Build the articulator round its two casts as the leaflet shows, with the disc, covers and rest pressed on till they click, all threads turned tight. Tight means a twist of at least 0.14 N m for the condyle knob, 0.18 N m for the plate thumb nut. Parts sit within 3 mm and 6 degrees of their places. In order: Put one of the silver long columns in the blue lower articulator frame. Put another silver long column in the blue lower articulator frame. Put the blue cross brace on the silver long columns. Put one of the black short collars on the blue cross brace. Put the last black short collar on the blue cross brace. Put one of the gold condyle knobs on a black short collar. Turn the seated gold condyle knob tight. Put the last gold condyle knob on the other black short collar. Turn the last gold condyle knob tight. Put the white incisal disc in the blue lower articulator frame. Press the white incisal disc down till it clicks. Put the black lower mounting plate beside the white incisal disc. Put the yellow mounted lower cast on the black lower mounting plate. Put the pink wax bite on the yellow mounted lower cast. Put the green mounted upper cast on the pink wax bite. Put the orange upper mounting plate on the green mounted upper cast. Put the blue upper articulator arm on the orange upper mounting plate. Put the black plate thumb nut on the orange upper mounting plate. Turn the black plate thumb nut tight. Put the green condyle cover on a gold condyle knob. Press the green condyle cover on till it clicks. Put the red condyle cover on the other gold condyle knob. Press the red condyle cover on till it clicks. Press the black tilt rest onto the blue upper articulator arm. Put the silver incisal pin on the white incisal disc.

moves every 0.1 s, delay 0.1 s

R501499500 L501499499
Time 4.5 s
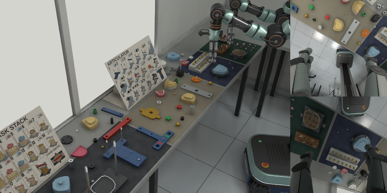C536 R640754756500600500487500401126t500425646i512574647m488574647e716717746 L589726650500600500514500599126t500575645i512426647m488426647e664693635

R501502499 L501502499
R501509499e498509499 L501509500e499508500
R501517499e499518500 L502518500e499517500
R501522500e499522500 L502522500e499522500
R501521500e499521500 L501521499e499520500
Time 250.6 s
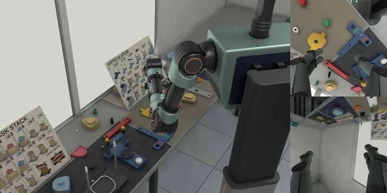C536 R642723635478524594404512474126t500425646i512574647m488574647e677725506 L514767595500600500506500400079t500549645i512452647m488452647e523730519

B538437522
B538438522
B540436522
B539437522
B539436522
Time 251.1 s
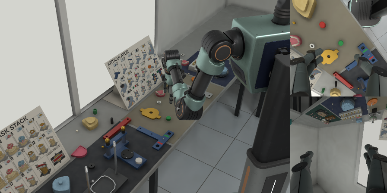C536 R660723665470524592407512467126t500425646i512574647m488574647e706725539 L535767614500600500515500401079t500549645i512452647m488452647e552730540

B537439521
B537440520
B535444520
B534445519
B530449518
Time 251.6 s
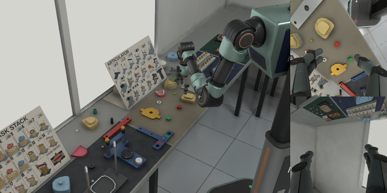C536 R675723695463525590409512460126t500425646i512574647m488574647e730725572 L554767634500600500522500402079t500549645i512452647m488452647e576730561

B529452517
B527456515
B524460513
B521465512
B518469511
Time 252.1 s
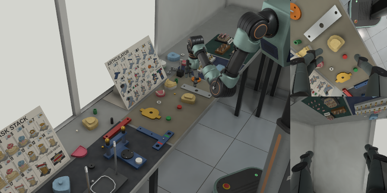C536 R684723717458525588412512455126t500425646i512574647m488574647e746725597 L567767650499600500527500404079t500549645i512452647m488452647e593730577

B515474509
B512480507
B509486505
B506491503
hold
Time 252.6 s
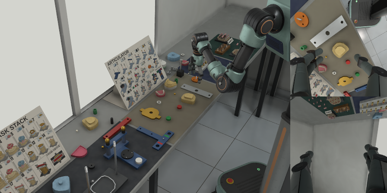C536 R688723727456525587413512453126t500425646i512574647m488574647e753724608 L573767657499600500530500405079t500549645i512452647m488452647e600730585

hold
hold
hold
hold
hold
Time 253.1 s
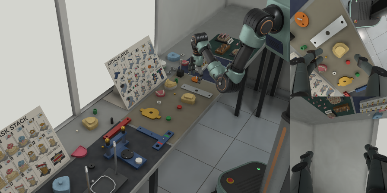C536 R687723726456524587413512453126t500425646i512574647m488574647e752725609 L572767656500600500530500405079t500549645i512452647m488452647e600730585

L491505509500495500500
L480512517500490500500
L470518525500485500500
L464521530500482500500
L462522533500481500500
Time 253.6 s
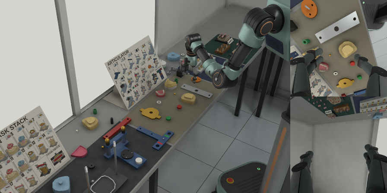C536 R688723727456525587413512453126t500425646i512574647m488574647e753725609 L561774667500600499548499412079t500549645i512452647m488452647e594727596

L463521533500481501500
L465520531500482501500
L469518528501484501500
L474515523501487501500
L480511517501490501500
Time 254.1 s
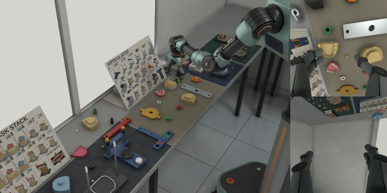C536 R687723727456525587413512453126t500425646i512574647m488574647e753725609 L543785683500600499573499431079t500549645i512452647m488452647e585717617

L488507510500494501500
L495502505500497500500
hold
L500499499
hold
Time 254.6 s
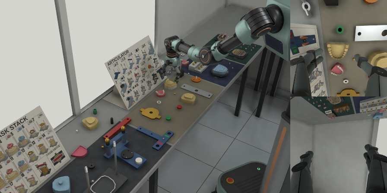C536 R688723727456524587413512453126t500425646i512574647m488574647e753724609 L540787686501600499577499436079t500549645i512452647m488452647e583713622

hold
hold
L500508501501500501500
L500517501
L501522501501499501500
L500521501
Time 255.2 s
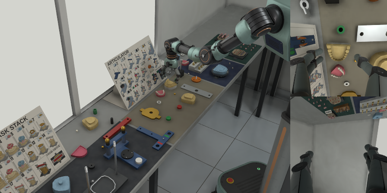C536 R688723727456525587413512453126t500425646i512574647m488574647e753724609 L539792687500600500577500436079t500549645i512452647m488452647e583712624

L500519499
L500514499
L501508499
hold
hold
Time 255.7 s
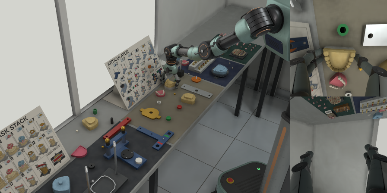C536 R687723727456525587413512453126t500425646i512574647m488574647e753724609 L539800687499600500577501436079t500549645i512452647m488452647e582708628

Lt500495500i500504500m500504500
Lt500494500i500505500
Li500505500m500504500
Lt500496500i500505500m500505500
Lt500496500i500505500m500505500
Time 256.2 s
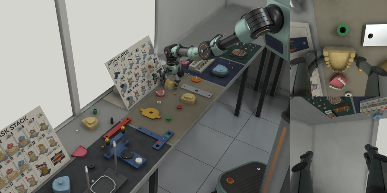C536 R687723727456525587413512453126t500425646i512574647m488574647e753724609 L539800687499600500577501436069t500543645i512458647m488456647e582709628

Lt500496500i500505500m500505500
Lt500501500i500499500m500505500
Lt500501500m500505500
Lm500505500
Lm500505500
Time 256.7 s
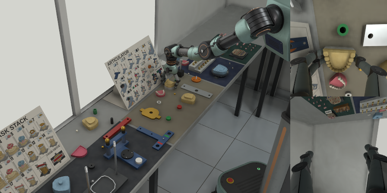C536 R687723727456525587413512453126t500425646i512574647m488574647e753724609 L539800687499600500577501436065t500543645i512458647m488464647e582709628

Lt500496500i500503500m500503500
Lt500487498i500510499m500509498
Lt500479496i500516498m500515497
Lt500477496i500517498m500518496
Lt500476495i500519497m500519496
hold
hold
Lm500519496
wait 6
L501486498
L502474496500499500500
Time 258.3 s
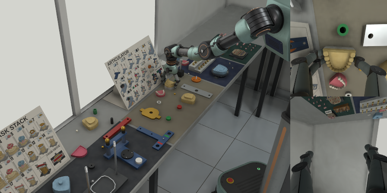C536 R687723727456525587413512453126t500425646i512574647m488574647e753724609 L539800687499600500577501436060t500540645i512460646m488465647e583710626

L504470490500495500500
L506471484500490500500
L509474477500484499500
L512476470500478499500
L515480462500473500500
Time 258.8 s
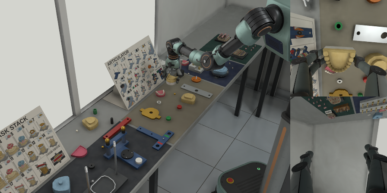C536 R688723727456525587413512453126t500425646i512574647m488574647e753724609 L542786679500600500588500452060t500540645i512460646m488465647e585720609

L518484458500470500500
L519486455500468500500
L519488453500466500500
L519490453500466500500
L519491453501466500500
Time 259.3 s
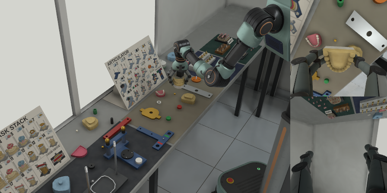C536 R687723726456524587413512453126t500425646i512574647m488574647e753725609 L551778656499600500600501508060t500540645i512460646m488465647e585725581

L519493452501465499500
L519495452500465499500
L517499457500468500500
L515503463500472500500
L514508469500477499500
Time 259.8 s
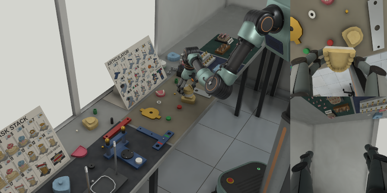C536 R687723726456524587413512453126t500425646i512574647m488574647e753725609 L560777631498600501578501563060t500540645i512460646m488465647e579714552

L511513476500482499500
L507517484500488500500
L503517492500494500500
L502511496
L501503498500499500500
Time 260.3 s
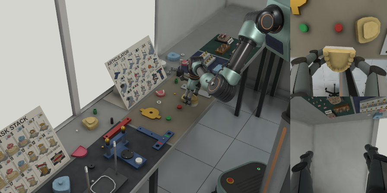C536 R687723726456524587413512453126t500425646i512574647m488574647e753725609 L564785622499600500560500580060t500540645i512460646m488465647e582712546

L501499500
hold
hold
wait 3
L500499500
hold
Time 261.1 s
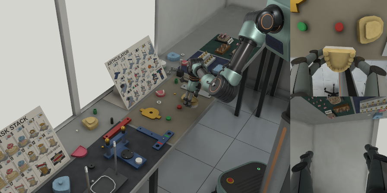C536 R687723726456525587413512453126t500425646i512574647m488574647e752725609 L564785622499600500560500580060t500540645i512460646m488465647e582712546

hold
L501499500
hold
B499502500
B497508500
B494516500
R499498497 B491524500
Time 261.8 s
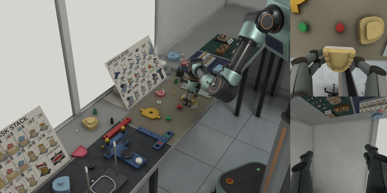C536 R686723725456525586413512452126t500425646i512574647m488574647e750725606 L562785620499600500560501580060t500540645i512460646m488465647e580712543

B488532500
B485540499
B483546499
B481551500
B479557500
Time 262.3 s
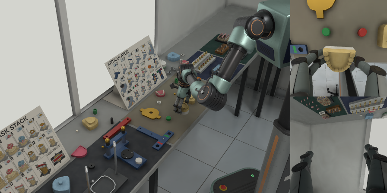C536 R669723708456525587413512453126t500425646i512574647m488574647e734725590 L545785603499600500560500580060t500540645i512460646m488465647e564712527

B478561499
B476564499
B475565500
B475568500
B476567499
